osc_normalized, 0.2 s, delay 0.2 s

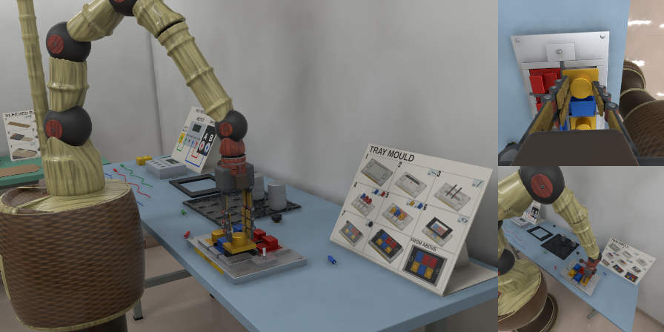R 401 -312 895, -1 0 -100, -100 -8 1, 40. Base. Camera -35 -1548 1376, 35 91 -23, 92 -37 -7

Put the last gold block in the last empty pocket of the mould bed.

[0.000, 0.000, 0.000, 0.000, 0.000, 0.000, 0.54, 0.000, 0.000, 0.000]
